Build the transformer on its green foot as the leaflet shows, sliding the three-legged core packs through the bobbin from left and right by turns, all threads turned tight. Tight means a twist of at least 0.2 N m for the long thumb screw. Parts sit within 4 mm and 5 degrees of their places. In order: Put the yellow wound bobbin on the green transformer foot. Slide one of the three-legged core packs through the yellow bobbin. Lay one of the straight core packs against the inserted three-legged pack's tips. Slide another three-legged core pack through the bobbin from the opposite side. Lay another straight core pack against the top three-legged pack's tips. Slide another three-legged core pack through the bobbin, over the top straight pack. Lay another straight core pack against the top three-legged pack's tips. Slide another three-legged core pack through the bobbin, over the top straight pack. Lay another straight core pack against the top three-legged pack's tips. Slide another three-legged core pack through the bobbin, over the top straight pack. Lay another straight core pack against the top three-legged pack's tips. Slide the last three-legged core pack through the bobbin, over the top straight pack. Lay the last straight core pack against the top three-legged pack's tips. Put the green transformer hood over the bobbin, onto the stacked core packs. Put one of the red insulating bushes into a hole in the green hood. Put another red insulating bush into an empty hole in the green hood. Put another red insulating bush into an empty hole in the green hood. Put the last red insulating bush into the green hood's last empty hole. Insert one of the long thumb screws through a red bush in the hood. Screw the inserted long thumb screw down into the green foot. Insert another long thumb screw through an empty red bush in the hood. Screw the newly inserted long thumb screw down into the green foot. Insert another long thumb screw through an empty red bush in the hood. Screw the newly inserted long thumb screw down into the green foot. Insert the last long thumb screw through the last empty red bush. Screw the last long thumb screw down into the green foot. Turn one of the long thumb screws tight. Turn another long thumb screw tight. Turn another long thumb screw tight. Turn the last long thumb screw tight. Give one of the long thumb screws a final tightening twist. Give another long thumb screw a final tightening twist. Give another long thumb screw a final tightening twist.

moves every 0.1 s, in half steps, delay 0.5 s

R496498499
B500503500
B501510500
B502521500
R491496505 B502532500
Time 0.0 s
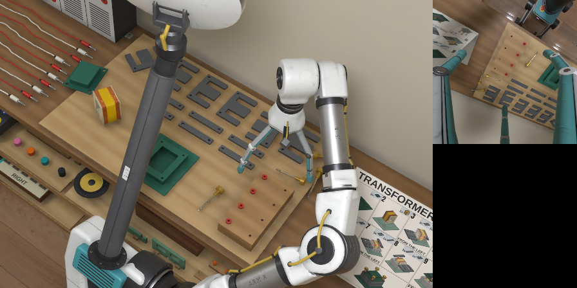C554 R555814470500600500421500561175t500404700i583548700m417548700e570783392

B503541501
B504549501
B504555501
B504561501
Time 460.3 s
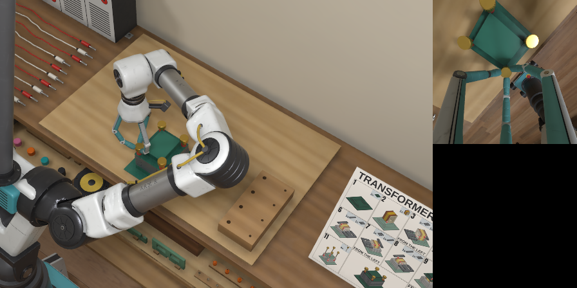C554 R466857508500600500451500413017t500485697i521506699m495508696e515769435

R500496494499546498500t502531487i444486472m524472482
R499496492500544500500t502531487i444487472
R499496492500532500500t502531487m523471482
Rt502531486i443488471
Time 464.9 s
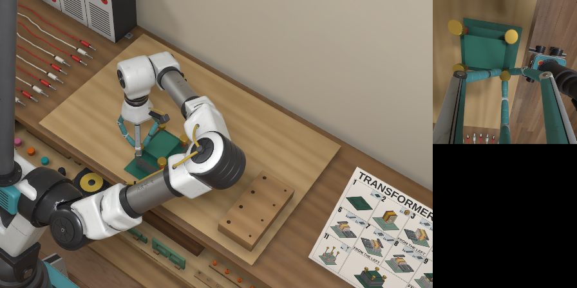C554 R468857507500600500415500447018t500486697i513508698m486508698e512765433

hold
R496496499502504499500
R496496499502508499500
R497496499500510500500
R497496499500512500500
R497496499499512498500i457477474
R496496499499512498500
R496496499499512498500
R497496499500512500500t500531487i455478475
R497496499502512499500
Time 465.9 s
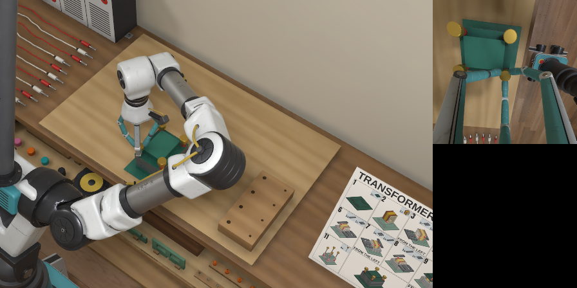C554 R468857507500600500413500450018t500486697i514507698m487509698e512765433

R497496499502510499500i454479474m540474476
R497496499500508500500
Ri454481475m539473476
hold
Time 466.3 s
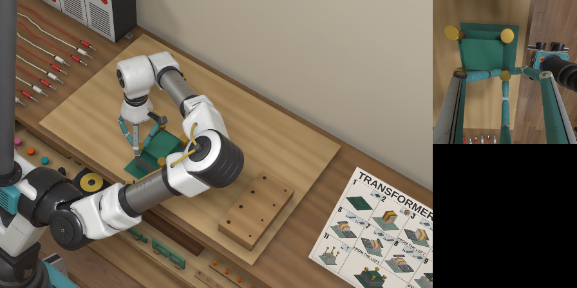C554 R468857507501600499410500457018t500485697i514506698m488509698e511764433

hold
Rt500542479i441474460m551465462
Rt500544476i438473455m554463458
Rt500545476i437473455
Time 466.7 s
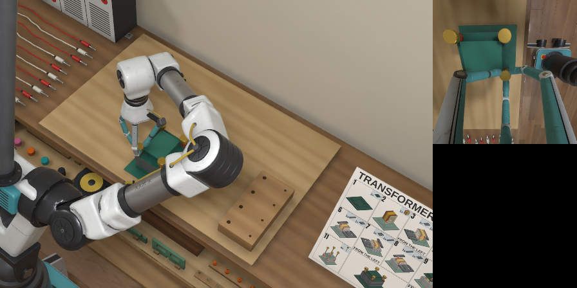C554 R468857508500600500408500462018t500486697i515506698m488510698e511763433

Rm554462458
R497496497502508499500
R497496497502516499500
R497496497500522500500t500544477i436474454m554461457
R495496497499524498500
hold
Ri434476454m552459458
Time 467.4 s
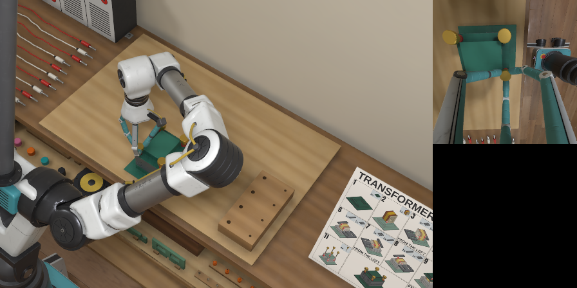C554 R468857508500600500407500463017t500486697i515506698m488510697e511763433

R496496499i436478455m553458457
R496496501500502500500
Re510510499
Ri435479455m553457456
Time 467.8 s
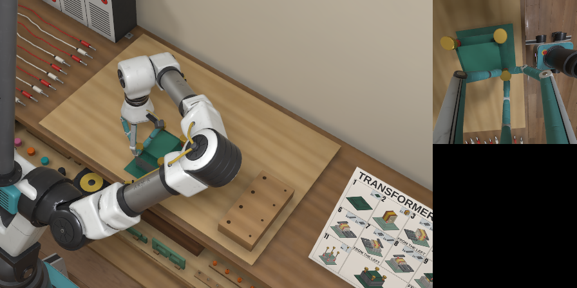C554 R468857507501600499404501474017t500486697i514505697m489511697e509762432

hold
Rt501543477i435480455m552456456
Rt501533485i448478468m545469471
Rt500512496i480494493m516487493
Rt500499500i500501500m499500500
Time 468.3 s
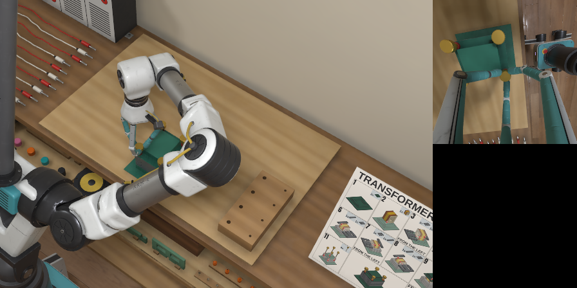C554 R468857507501600500403501475017t500486697i514505697m488512697e510762432

R496496499t500499500i500501500m499500500
Rt500499500i500501500m498501500
Rt500499500i500501500m498501500
Rt500495500i504504500m495502500
Rt500492501i506507500m494501501
Rt500493502i505506501m494500501
Rm496499501
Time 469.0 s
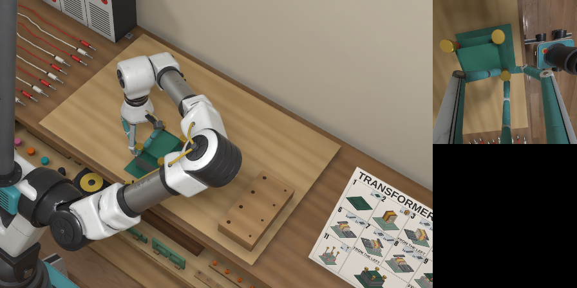C554 R468857507501600500403501475023t500483697i517505698m487513698e510762433

R498498501500494500500m497499501
R498498501500462500500t500499500
R497498499500424500500
R497498499500396500500e533540504
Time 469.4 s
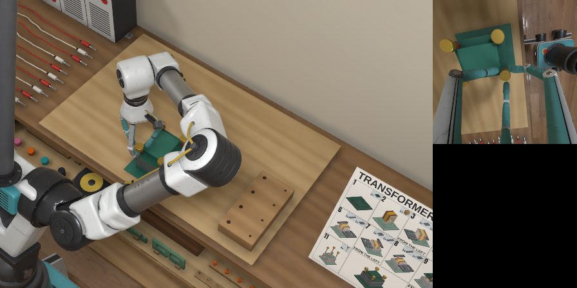C554 R468857507501600500403501475036t500475698i522512699m480514699e510762433

R497498499500394500500
R498498501500424500500
R498498501500460500500
hold
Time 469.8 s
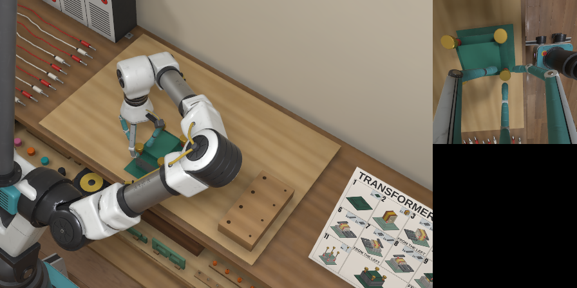C554 R468857507501600500410500457040t500474699i523513699m477513700e511764433

hold
hold
R494498500t500502500i498499500m502498500
R492498501t500505499i493497498m507496498
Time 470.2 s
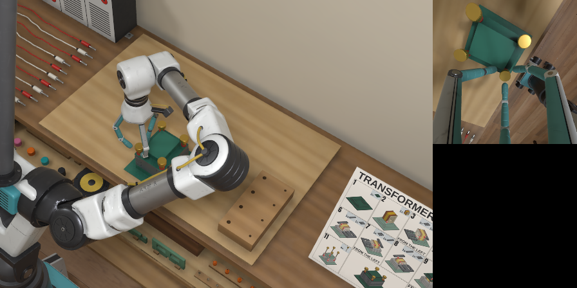C554 R468857507500600500441500420040t500474699i523513699m477513700e515768434

R492498501t500522493i473485490m528484489
Rt500503501i498499501m503499501
Rt500496502i502501502m498502502
Rt500516494i475486490m523487490
R496498501t500540481i450472470m548472470
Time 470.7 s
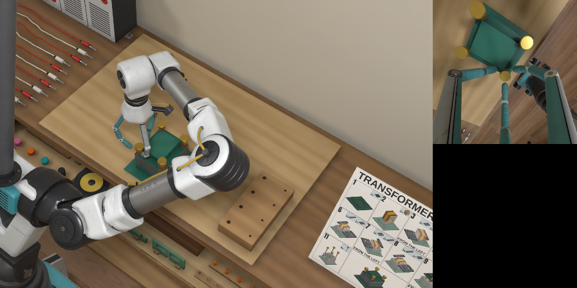C554 R468857507500600500442500419037t500475699i522512699m479512700e515768434

Rt500545477i444468462m553469463
Rt500540481i449469466m550472467
Ri449468466
Ri449467466
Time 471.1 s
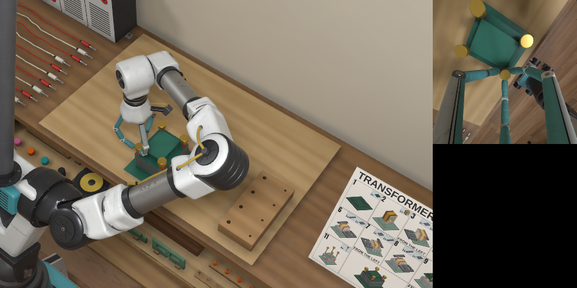C554 R467857508500600500441500419024t500480699i517510699m486509699e514768434

Rt500536484i452469469m546474471
Rt500532487i456472474m541477476
Rt500537483i451469468m546474470
Rm546475471
R497496499500502500500t500532487i456472474m541478476
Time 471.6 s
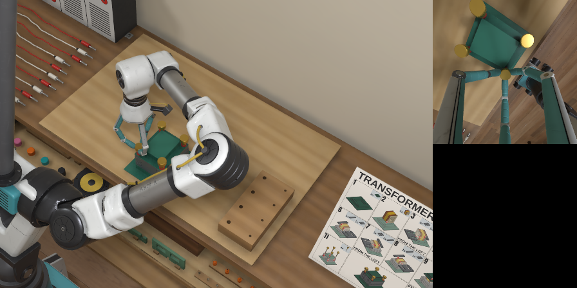C554 R467857508500600500442500419017t500485697i515509698m489506697e514768435

R497496499500516500500
R497496499500530500500e499498496
R497496499501542497500
R497496499501542497500
R497496499500532500500t500535485i452473471m543474474
Rt500540481i445472465m546470468
R499496498500506500500t500544477i439471458m549467462
Rt500546476i436470455m551465460
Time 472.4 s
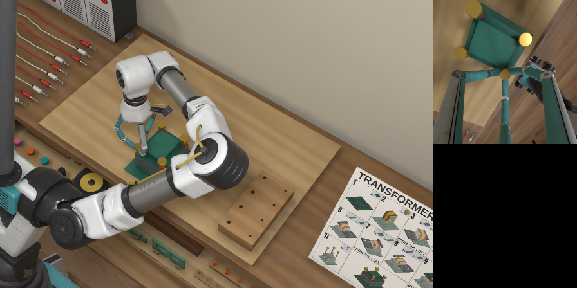C554 R467857508500600500433500426018t500484697i516508698m490507697e514767435

Rm550464460
R497498499i435470454
hold
Ri435471454m549463460
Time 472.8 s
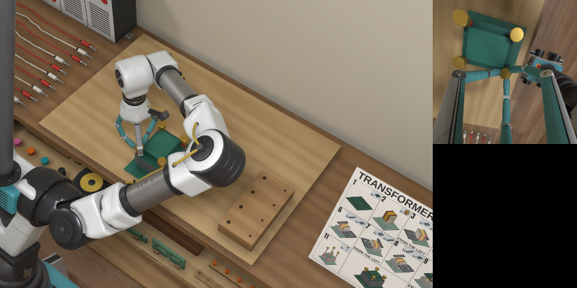C554 R467857508500600500421500438017t500484697i518505698m493509697e512765434

hold
R497498499i434472454
hold
Rt501545477m548462460
Rt501545477i433473454
Rt501543478i436471455m548464462
Rt500522492i465486485m524480486
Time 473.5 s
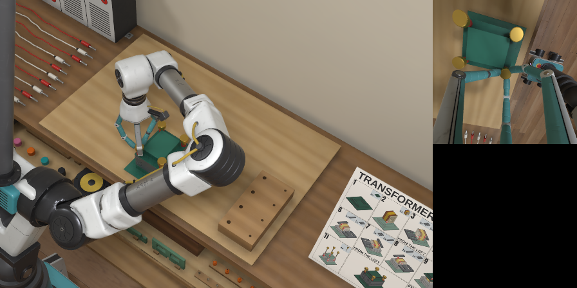C554 R467857508501600500422500438017t500485696i518506698m493509697e512765435

Rt500499500i500500501m500500501
Ri501501500m499500500
Rt500499500i501501500m499501500
Rt500499499i501501499m499500499
Rt500498500i502501500m498501500
Rt500497500i502502500m497501500
Ri501501500
Rt500497501i501502500m494502501
Rt500497502i500503501m492502502
R499496498500490500500t500497502i501504501m492501502
R501496496500476500500t500497502m494501501
R502496493500446500500t500498501m497500500
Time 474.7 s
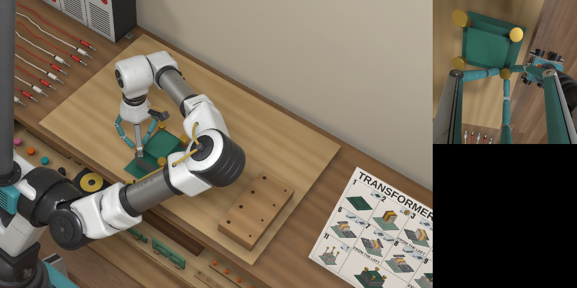C554 R467857508501600500421500438027t500479697i522508698m489511697e512765435

R501496496500412500500i500501500m498500500e525534500
R499496498500414500500
R498498501500444500500
hold
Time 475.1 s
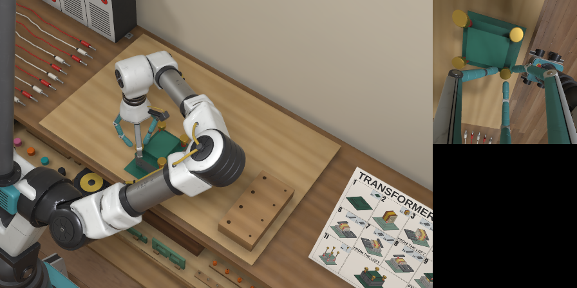C554 R467857508501600500423500436036t500476699i523512699m480513699e513766434

R496498499
hold
Rt500501500
Ri499499500m501499500
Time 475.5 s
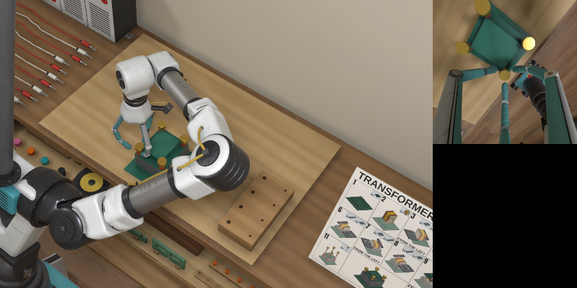C554 R467857507500600500458500409039t500474700i523513699m478513699e516770434

Rt500506498i493496498m507496498
R498498501t500502500i498499500m502499500
Rt500504499i496498499m504498499
Rt500509498i490494497m510494497
Rt500499501i501501501m499501501
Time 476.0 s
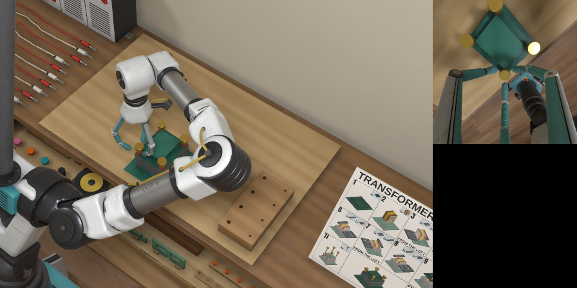C554 R467857507500600500463500407038t500475700i523513699m478513699e516770434

Rt500496502i503502502m500500502
Rt500501500i497499500m502499500
Rt500511497i487492496m513493496
Rt500518494i479488492m519489492
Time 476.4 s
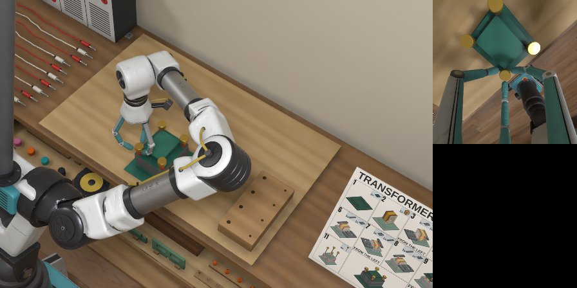C554 R467857507500600500463500407023t500482698i516509698m485509698e516770434

hold
Rt500513496
Ri482489493
Rm517490493
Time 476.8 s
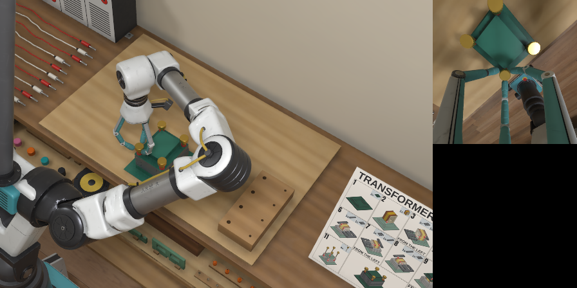C554 R467857507500600500463500407021t500482698i515509699m486508698e516770434

hold
hold
Rt500517494i476486490m523487490
Rt500529488i462478480m537479480
Rt500533485i458475476m541476476
Ri458475475
Rm541476476
hold
hold
R497496499500504500500
R497496499500508500500
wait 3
R497496499499506498500
R497496499499512498500
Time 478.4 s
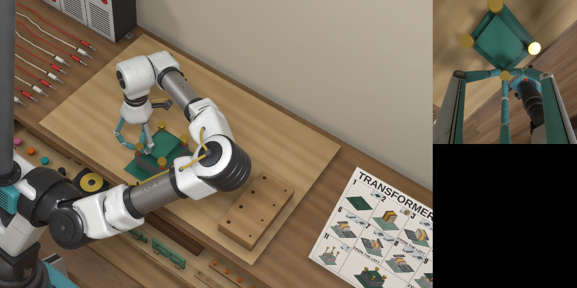C554 R467857507500600500462500408018t500485697i513509698m488508698e516770435

hold
hold
hold
hold
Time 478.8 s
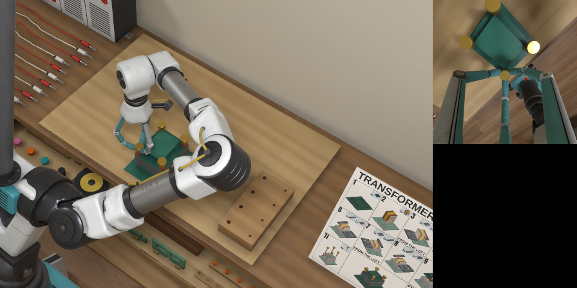C554 R467857507500600500460500408018t500485697i514508698m488508698e516770435

R499496498502506499500t500532486i456477474
R499496498502512499500
hold
Rm539473476
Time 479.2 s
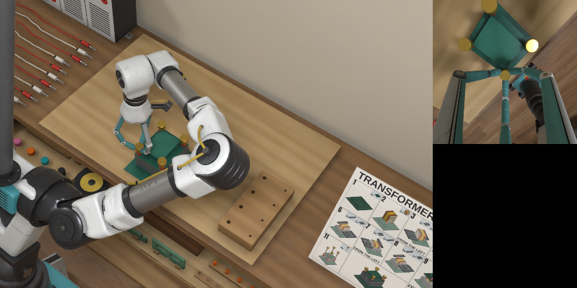C554 R467857507501600499455500411018t500485697i514508698m489508698e515769435

R497496499500504500500
hold
hold
R499496498500506500500i454479474m538472476
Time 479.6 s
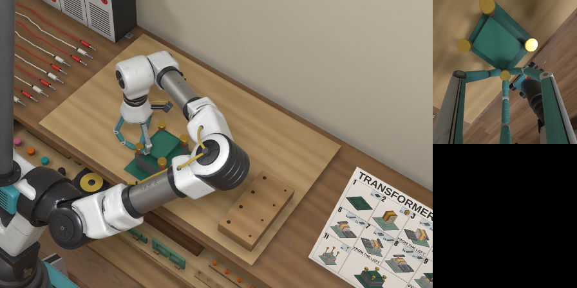C554 R467857507501600500452500413018t500485697i514507698m489509698e515769434

R499496498500512500500
hold
hold
hold
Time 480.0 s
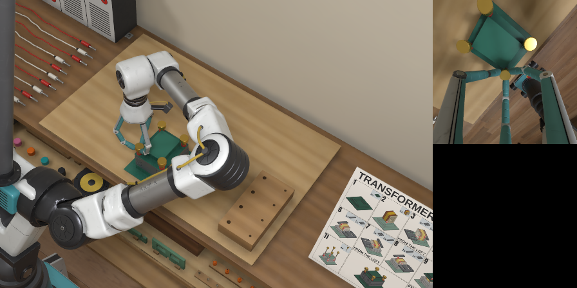C554 R467857507500600500450500413018t500485697i515507698m489509698e515768434

Ri454480474m537470475
hold
Rt500524491i464485483m530477484
Rt500508498i487495496m510492496
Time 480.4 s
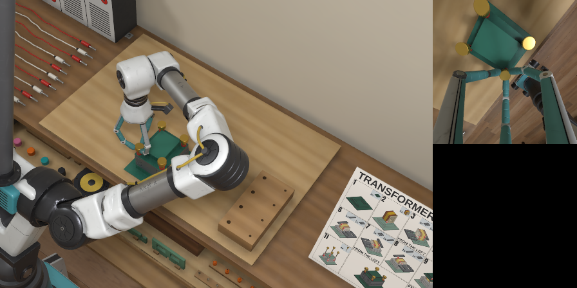C554 R467857507500600500446500416018t500485697i514507698m489509698e515768434

Rt500499500i501500500m500501500
Rt500499500i501501500m499501500
Rt500499500i501501500m499501500
Rt500499500i501501500m499500500
Rt500494500i505503500m494503500
Rt500490500i507505500m490504500
Rt500492501i506505501m491503501
Rm495501501
R496496501
R499482503t500500501i501501500e505506496
